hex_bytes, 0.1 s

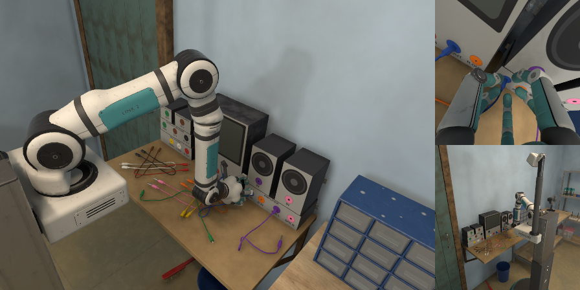R 155 762 849, 60 48 64, 59 27 -76, 31, tips 0 -24 146, 25 -8 146, 14 18 145, -13 18 145, -22 -7 145. Base. Camera 853, 4 55 83, 100 -7 0

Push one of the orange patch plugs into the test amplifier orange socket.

7F97DE7B77E47AD800C648007F27FE80080080080080080080280E804800800800800800800
